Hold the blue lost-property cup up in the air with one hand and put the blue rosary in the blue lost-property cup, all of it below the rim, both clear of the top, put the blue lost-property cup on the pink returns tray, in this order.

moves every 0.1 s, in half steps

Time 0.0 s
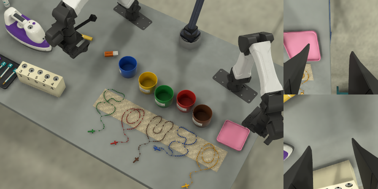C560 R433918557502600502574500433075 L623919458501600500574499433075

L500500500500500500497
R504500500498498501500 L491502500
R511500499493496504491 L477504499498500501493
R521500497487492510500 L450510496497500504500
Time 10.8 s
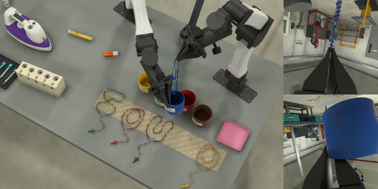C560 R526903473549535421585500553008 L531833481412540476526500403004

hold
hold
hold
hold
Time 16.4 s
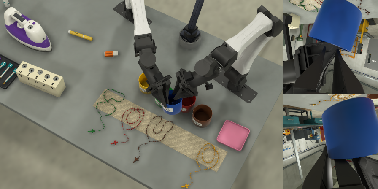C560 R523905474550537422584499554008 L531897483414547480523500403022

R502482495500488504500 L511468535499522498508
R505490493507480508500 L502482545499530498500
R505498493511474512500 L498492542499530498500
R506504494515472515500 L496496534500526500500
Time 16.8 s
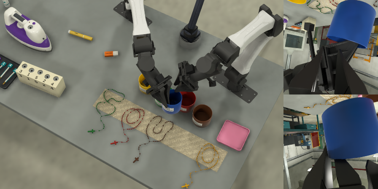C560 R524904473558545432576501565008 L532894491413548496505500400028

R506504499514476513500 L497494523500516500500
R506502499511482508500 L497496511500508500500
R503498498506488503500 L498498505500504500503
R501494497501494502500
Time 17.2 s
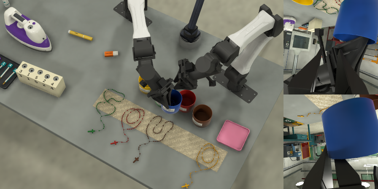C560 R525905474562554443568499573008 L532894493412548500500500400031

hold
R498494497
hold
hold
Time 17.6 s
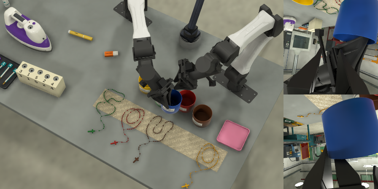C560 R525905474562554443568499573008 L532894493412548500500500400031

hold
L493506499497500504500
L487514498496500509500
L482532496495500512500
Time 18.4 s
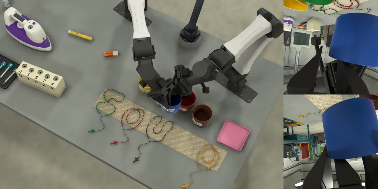C560 R525905474562554443568499573008 L527903492409542499500497400031

L496512500
hold
L500504500500500500496
hold
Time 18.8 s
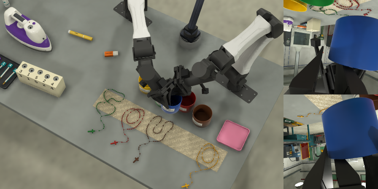C560 R525905474562554443568499573008 L526904492409542499500496400027

L499504503500500500496
hold
L500502500500500500496
hold
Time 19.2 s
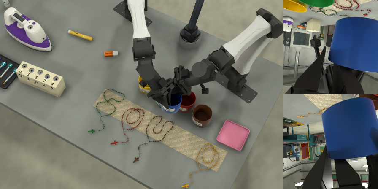C560 R525905474562554443568499573008 L526904492409542498500496400019

L500500500500502500496
hold
L499500503500500500496
hold
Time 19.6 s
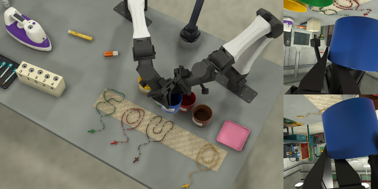C560 R525905474562554443568499573008 L526904492409542499500496400011

L500502500502500499497
hold
L499502503500502500497
hold
hold
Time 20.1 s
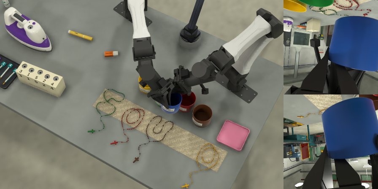C560 R525905474562554443568499573008 L526904492409542498500496400007

hold
R500494496497500499514
hold
hold
L499500503
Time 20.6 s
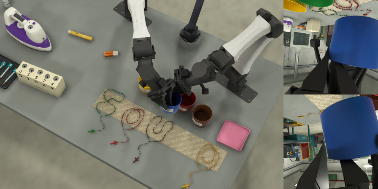C560 R525905474562554443568500573022 L526904492409542498500496400006

R497488499 L499500503500502500505
R492476502
R484464511
R476448523
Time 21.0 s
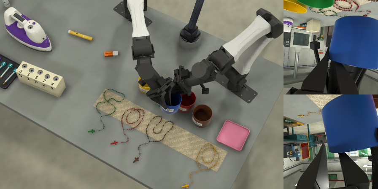C560 R524903474562554443568499573022 L526904492409542498500497400006

R464438534497500499510 L506498499501500502500
R451434543 L519496494500496500500
R441442554497500499511 L543496483500488500500
R436456561 L572494469500480500500
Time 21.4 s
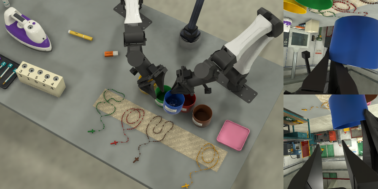C560 R514892482562553442568500573041 L531904491410543495504497400006

R443470557500498500504 L589496459502474499500
R458482544 L596496455502472499500
R476490527 L599496456502472499500
R489494513 L601496460501472497500
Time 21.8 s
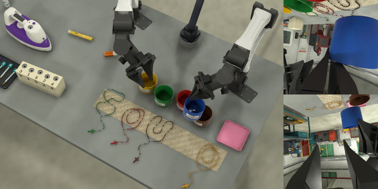C560 R506888491562553443568500574045 L550904481413545479523499403006

L601494460501470497500
L601492455500470500500
R500494504 L598500454498472501500
R500494504 L598514454499472498500
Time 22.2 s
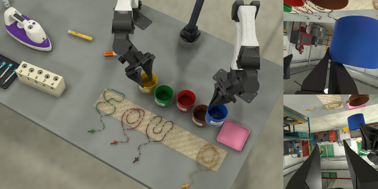C560 R505888491562553442568500573045 L570906473420548463542500409006

L583534460499476498500
L561560470500482500500
L534568483499488503500
L516558491
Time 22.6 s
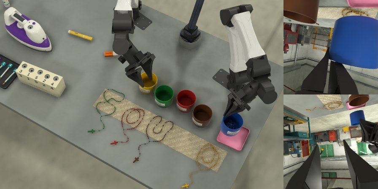C560 R505887491562553443568500573045 L583916467427549453554500416006

L505536493
hold
hold
L499498498
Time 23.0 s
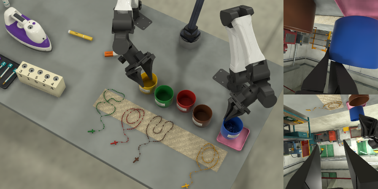C560 R505887491562553443568500573045 L584921467427549452555500416006

hold
L502500499
L505504497499500498500
L511512499501500497500
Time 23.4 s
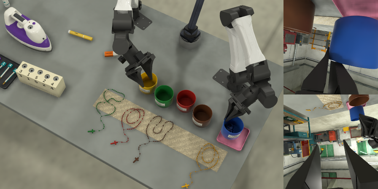C560 R505887491562553443568500573045 L585922467428550452555500417006

L514522501501502497500
L513528499501502497500
L506528499
L502522499
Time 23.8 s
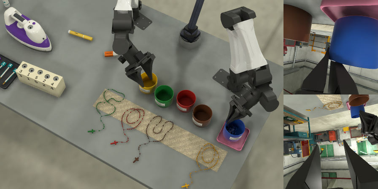C560 R505887491562553443568500573045 L587928467428552453555500416006

L501516497
L501512497
L501510497
L499508498
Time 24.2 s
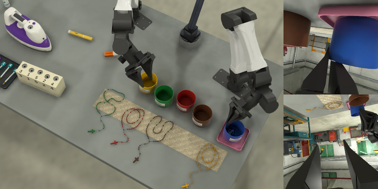C560 R505887491562553443568500573045 L588930466428552453554499416006

hold
hold
L499506503
hold
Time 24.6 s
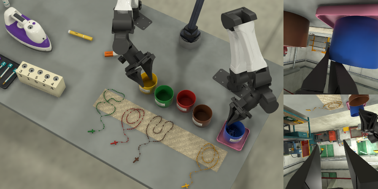C560 R505887491562553443568500573045 L588930466428551453554498416006

hold
L500500500500500500500
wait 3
L500500500500500500520
hold
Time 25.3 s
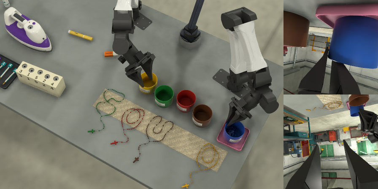C560 R505887491562553443568500573045 L588930466428551453554498416022

hold
hold
hold
L500492500
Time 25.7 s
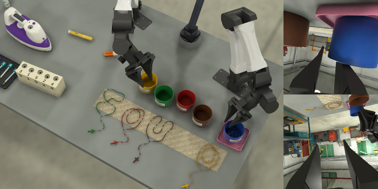C560 R505887491562553443568500573045 L588930466428551453554498416026

L499480503503500501500
L501458502
L503438501500500500506
L504422503
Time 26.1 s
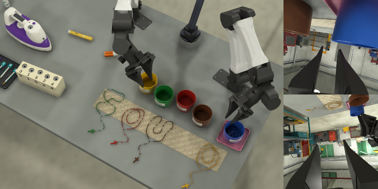C560 R505887491562553443568500573045 L588921466428552453554499416032

L508416507500500500514
L515416510
L518418511500500500503
L515436510
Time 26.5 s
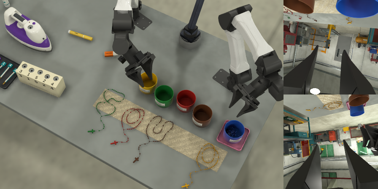C560 R505887491562553443568500573045 L591905468429552453555499416045

L509456509
L503478505
hold
hold
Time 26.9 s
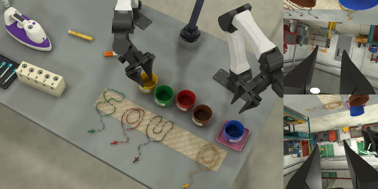C560 R505887491562553443568500573045 L592901469429552454554500416045

hold
hold
hold
hold
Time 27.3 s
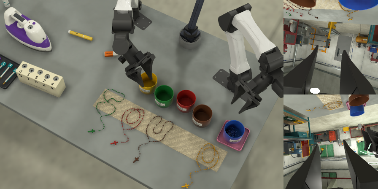C560 R505887491562553443568500573045 L592901469429552453554500416045

hold
hold
hold
hold
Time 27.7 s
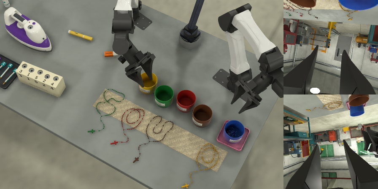C560 R505887491562553443568500573045 L592901469429552453554500416045

done
